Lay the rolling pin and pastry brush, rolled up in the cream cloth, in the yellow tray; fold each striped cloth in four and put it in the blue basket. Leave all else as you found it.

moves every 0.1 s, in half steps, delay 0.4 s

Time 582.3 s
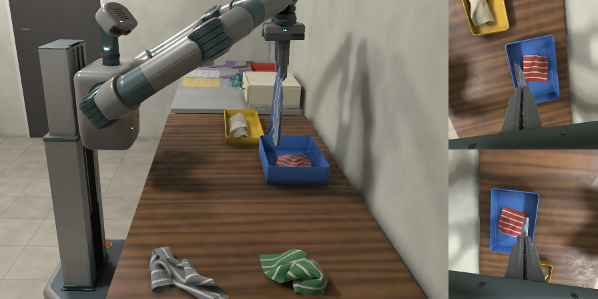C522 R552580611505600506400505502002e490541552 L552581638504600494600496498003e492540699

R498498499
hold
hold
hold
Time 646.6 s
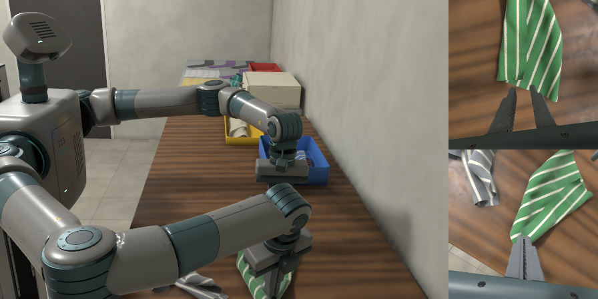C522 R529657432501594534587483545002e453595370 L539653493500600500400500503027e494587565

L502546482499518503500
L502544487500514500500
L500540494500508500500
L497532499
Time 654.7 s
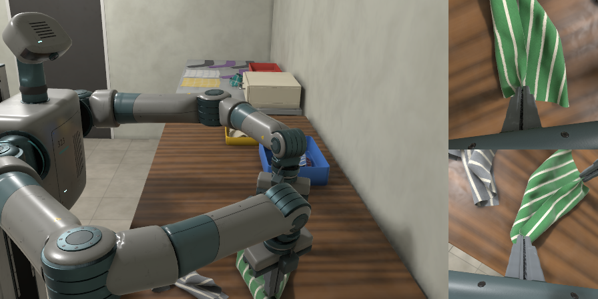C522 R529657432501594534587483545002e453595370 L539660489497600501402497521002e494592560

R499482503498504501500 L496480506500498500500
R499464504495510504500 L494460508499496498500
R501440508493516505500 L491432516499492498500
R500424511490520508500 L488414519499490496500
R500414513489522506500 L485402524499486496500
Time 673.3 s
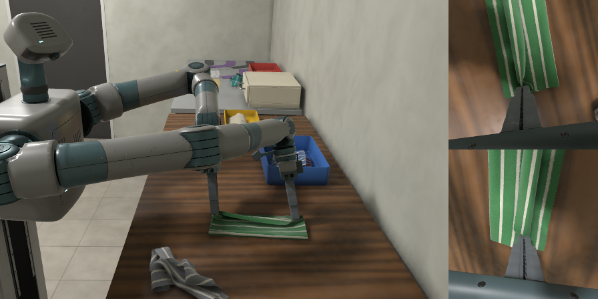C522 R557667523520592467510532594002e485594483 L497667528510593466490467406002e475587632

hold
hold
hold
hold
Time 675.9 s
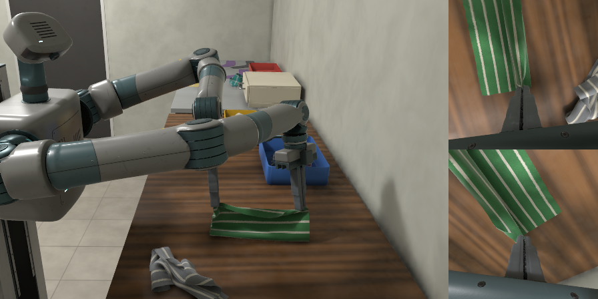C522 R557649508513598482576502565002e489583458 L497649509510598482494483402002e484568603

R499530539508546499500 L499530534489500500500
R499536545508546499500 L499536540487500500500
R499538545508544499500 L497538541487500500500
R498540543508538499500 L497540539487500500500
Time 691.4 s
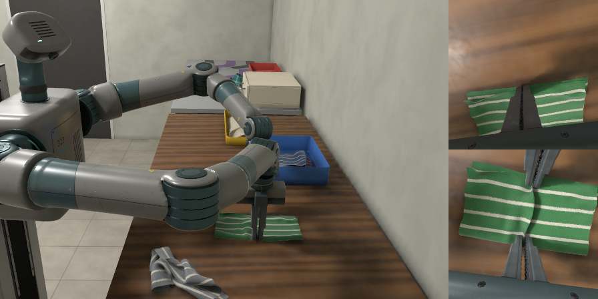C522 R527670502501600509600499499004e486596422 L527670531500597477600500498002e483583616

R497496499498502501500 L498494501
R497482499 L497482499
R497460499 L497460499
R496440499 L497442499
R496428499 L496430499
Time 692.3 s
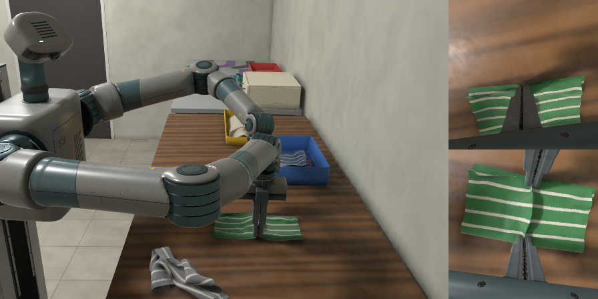C522 R527664502500600508600500498003e486591422 L528664531499597478600500498002e482579617

R502428499 L502428499
R502428499 L502428499
R502430499 L502428499
R504430501 L504430499
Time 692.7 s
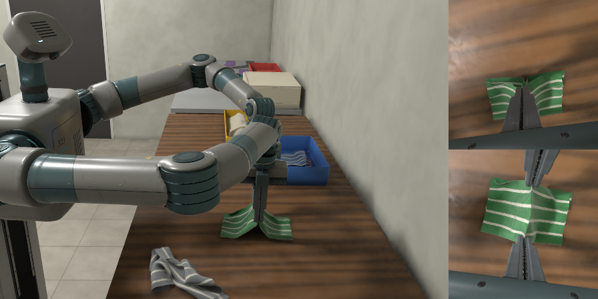C522 R527653502500600508600500498003e485585422 L528652531499597478600500498002e481574616

R508430499 L508430497
R512432498 L512432498
R516432498 L516432498
R521432499 L521432499
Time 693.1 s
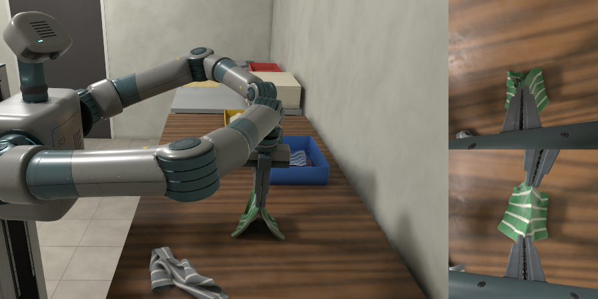C522 R528641502500600508600500498003e484579423 L528641531500598478600500498002e480568616

R522432501 L522434501
R523434498 L523434500
R523436498 L523436498
R520442497 L520442497
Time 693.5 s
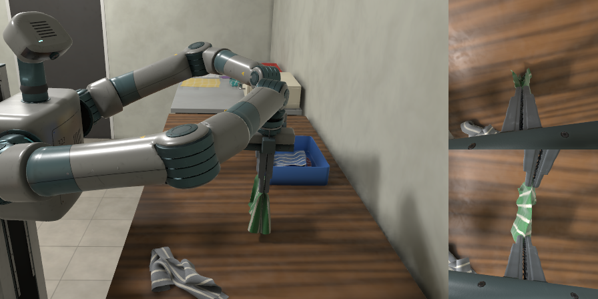C522 R530630502500600508600501498003e484573426 L531630531499598478600500498002e479564613

R516454498 L516454498
R510470499 L508470499
hold
hold
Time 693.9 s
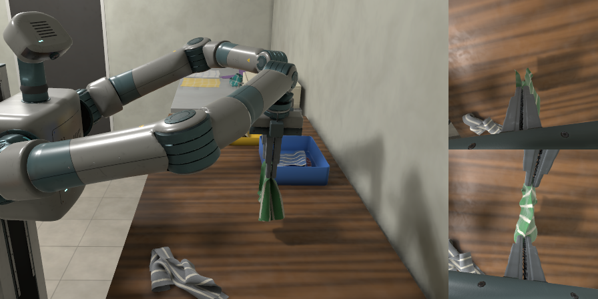C522 R534619502500600508600501498003e483568431 L535619531499598478600500498002e479560609

hold
hold
hold
hold
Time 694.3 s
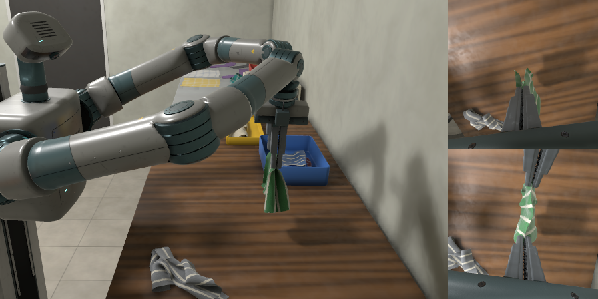C522 R536615502500600508600500498003e483567432 L537614531499598478600500498002e479558608

hold
hold
hold
hold
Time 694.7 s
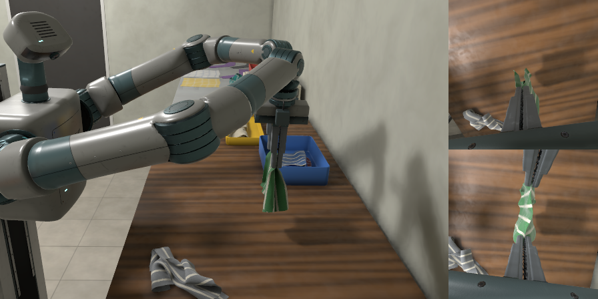C522 R536615502500600508600500498003e483567432 L537614531500598478600500498002e479558608

hold
hold
hold
R496496495496500499500 L496500495494500500500
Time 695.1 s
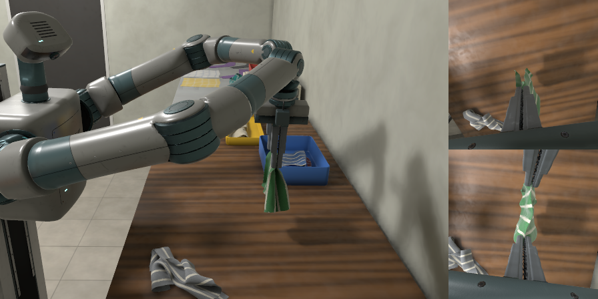C522 R536615502500600508600500498003e483567432 L537614531500598478600500498002e479558608

R494492489489500500500 L496504489489500500500
R494488483481500500500 L493508481481500500500
R493486479475500500500e495472540 L493510475477500500500
R492484477472500499500e490462544 L491510469472500499500
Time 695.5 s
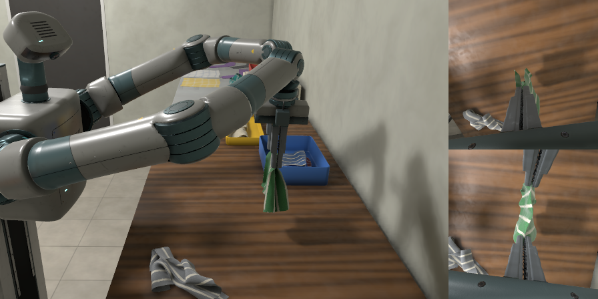C522 R536615502500600508600500498003e483567432 L537615531500597478600500498002e479559608

R491484475472500499500e486454545 L491510469470500500500e500536532
R491484474470500500500e485452548 L491510467470500500500
R491482474470502500500e484452550 L491510467470500500500
R491482474470500500500e482454553 L491512467470500500500
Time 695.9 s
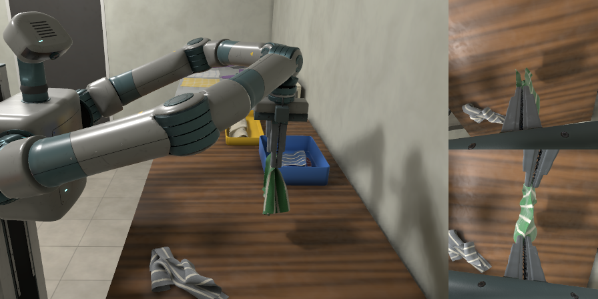C522 R536613499499600496600501498003e482562437 L536616527499594467600500498002e479563613

R493484475472500499500e480456552 L493512468470500500500
R493486473472500499500e481460553 L493512467470500500500
R491486474472500499500e482466553 L492512465470500500500
R491486474472500499500e486476550 L491514463473498501500
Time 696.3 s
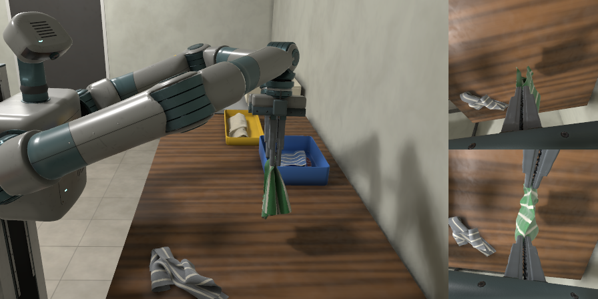C522 R534611495499598479600500498003e479554444 L535618522499587451600500498002e479569618

R489488474472500499500 L491514461473500501500
R491492474470500500500e491490548 L490514459472500499500
R491492474470500500500e490488550 L489516457470500500500
R489492474470500500500e490492550 L489516457470500500500
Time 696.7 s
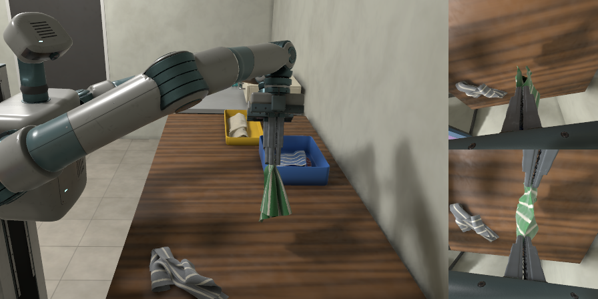C522 R533609491499593464600500498003e476547452 L534621517499578438600500498002e478577623

R490492476472500499500e494498542 L489516457470500500500
R489492474472500499500 L489514457470500500500
R491494474472500499500 L489514457470498500500
R489494474470500500500 L489514457470500500500
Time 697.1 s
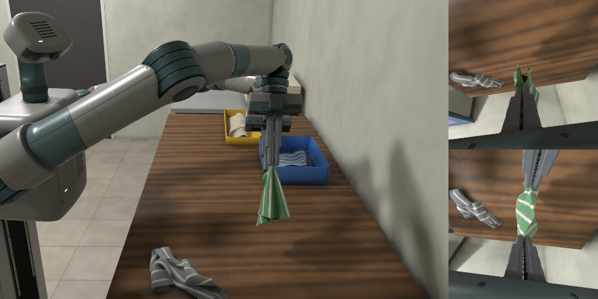C522 R532608487499586449600500498003e474544459 L533624510499567426600500498002e479585625

R490494476472500499500 L490514459473500501500
R490494478475500500500 L491512463475500500500
R492494482481500500500 L491510469481500500500
R493496486487500500500 L493506479487500500500
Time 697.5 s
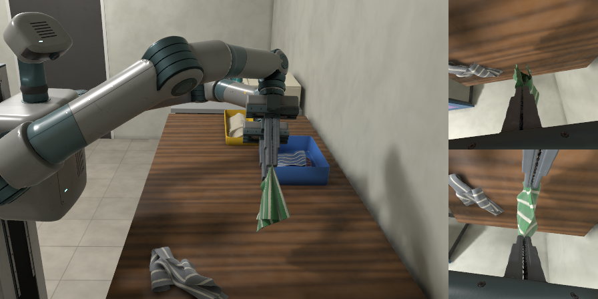C522 R531607483499577436600500498003e473544464 L531627504499554416600500499002e479595627

hold
hold
hold
R497498499
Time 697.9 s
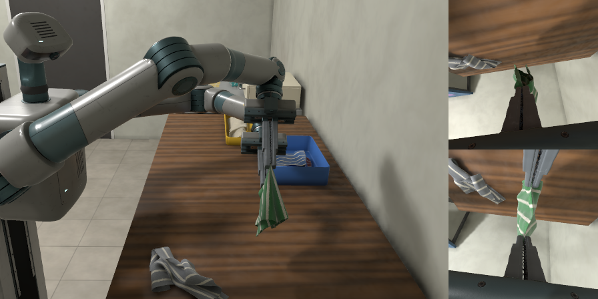C522 R530606480499568427600500498003e473544468 L530629499499543410600500498002e479604627

hold
hold
L499498496
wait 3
L497498499500500500536
hold
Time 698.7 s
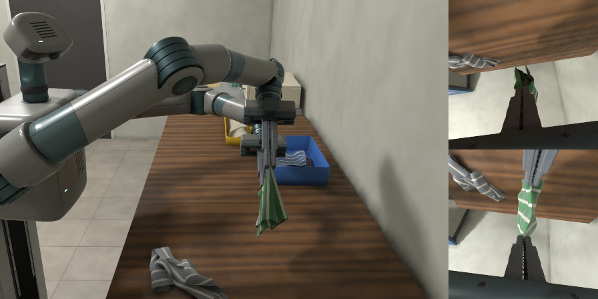C522 R530606480499567426600500498003e473544468 L530629498498542409600500498002e479605626

hold
hold
hold
hold
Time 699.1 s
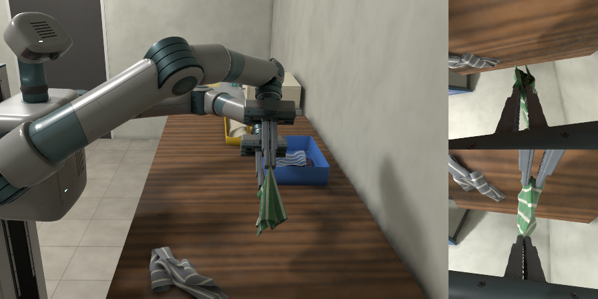C522 R530606480499568426600500498003e473544468 L530629498498542409600500498038e479605626

L497498497
hold
hold
hold
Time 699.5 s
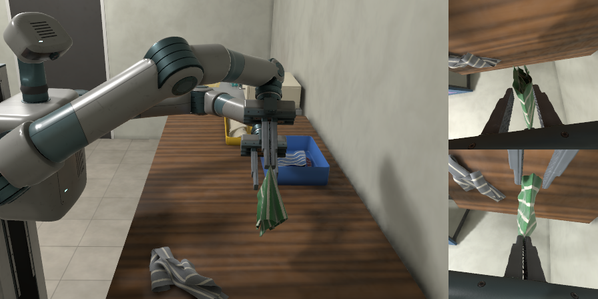C522 R530606480499568426600500498003e473544468 L530629498498542409600500498038e479605626

hold
hold
hold
hold
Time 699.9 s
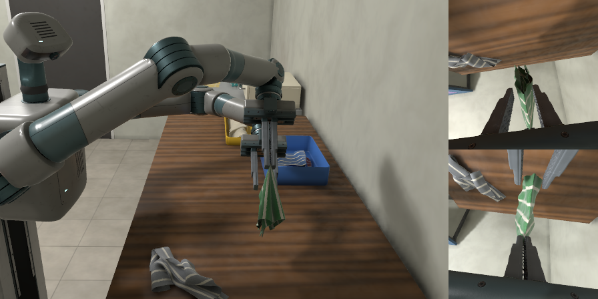C522 R530606480499568426600500498003e473544468 L530629498498542409600500498038e479605626

R498498494496500499500 L499500490496500499500
R498498488492500501500 L499502479491500499500
R498498484485500501500 L500506464485500499500
R497498478481500500500 L502506453481500500500
R498498475478500499500e501512527 L500508447479500501500
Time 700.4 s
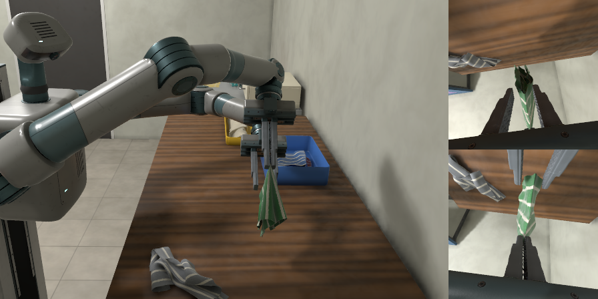C522 R530606480499568426600500498003e473544468 L530629498498542409600500498038e479605626

R498496475476500498500e498510530 L502508444477498500500
R498496475477500500500e497510535 L502508444477498500500
R497496478477500500500e497510535 L502508446477498500500
R497496478479500501500e499510528 L501508453478500499500
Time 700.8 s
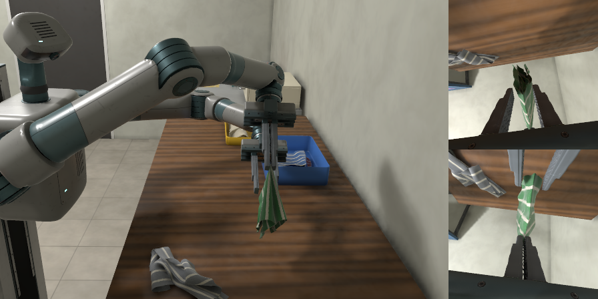C522 R530606478498561421600500498003e473546470 L530630492498535406600500498038e481612623

R498496482483500500500e500510523 L499506462483500500500
L500502475
R495498493
hold
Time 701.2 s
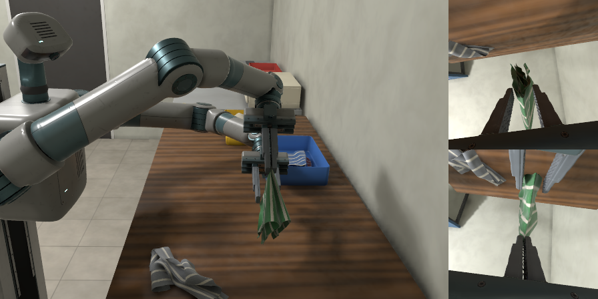C522 R530606474498550413600500498003e473546475 L531632484499522403600500499038e482623617

R497498497
hold
hold
hold
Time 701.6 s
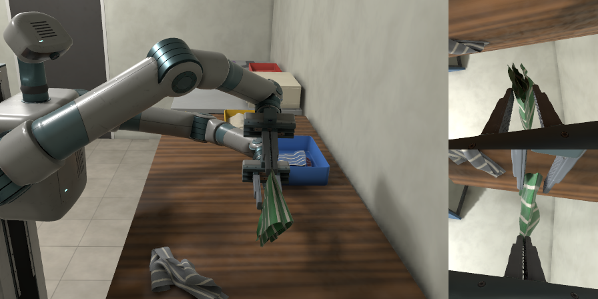C522 R530605472498545411600500498003e472546477 L531632480498516401600500498038e482627615

hold
hold
hold
hold
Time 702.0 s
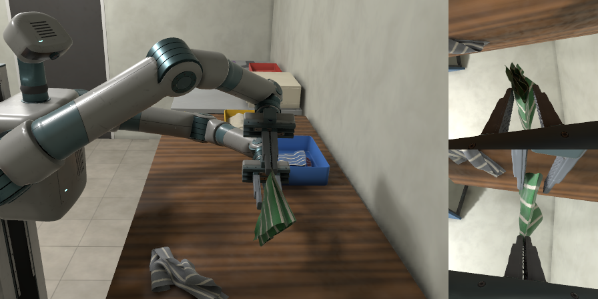C522 R530605472498545411600500498003e472546477 L531632480499516401600500499038e482627615

hold
hold
hold
hold
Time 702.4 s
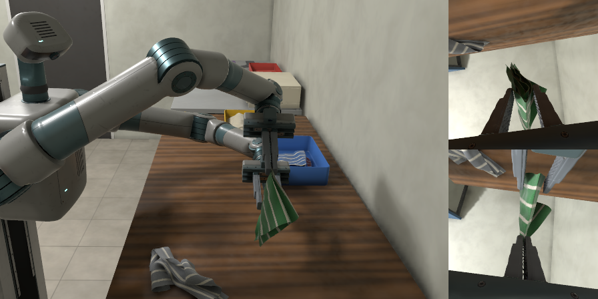C522 R530605472498545411600500498003e472546477 L531632480499516401600500499038e482627615

hold
hold
hold
hold
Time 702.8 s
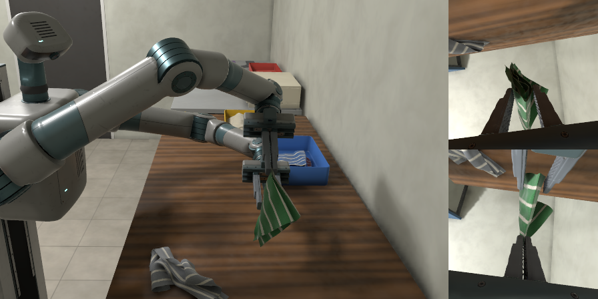C522 R530605472498545411600500498003e472546477 L531632480499516401600500499038e482627615

hold
hold
hold
hold
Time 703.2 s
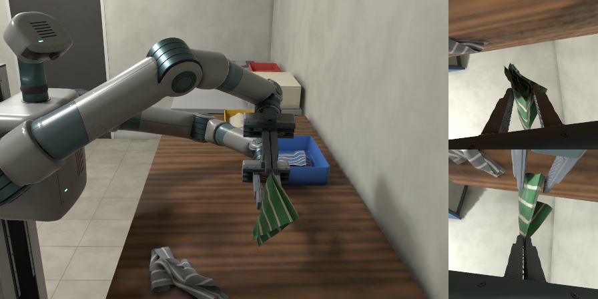C522 R530605472498545411600500498003e472546477 L531632480499516401600500499038e482627615

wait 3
L497498499500500500497
hold
L497498499500500500497
hold
L497498497500500500497
